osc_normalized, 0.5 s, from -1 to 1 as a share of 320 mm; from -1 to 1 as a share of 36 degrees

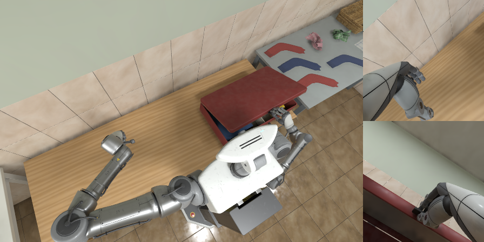R 249 -580 296, 92 9 -39, 39 0 92, 2, tips 17 39 134, 24 57 135, 7 58 135, -12 58 131. L 483 376 410, -20 3 -98, -97 14 21, 74, tips 11 -6 134, 24 -96 135, 7 -96 135, -11 -96 131. Base. Camera 57 257 1459, 34 -20 -92, -49 -87 1

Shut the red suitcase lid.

[-0.059, 0.001, -0.172, 0.000, -0.196, 0.000, 1.00, 0.000, -0.001, 0.003, 0.000, 0.000, 0.000, 0.000, 0.000, 0.000, 0.000, 0.000, 0.000, 0.000, 0.001, 0.000, 0.000, 0.000, 0.000, -0.42, 0.000, 0.000, 0.000, 0.000, 0.000, 0.000, 0.000, 0.000, 0.000, 0.000, 0.000, 0.000, 0.000, 0.000, 0.000]
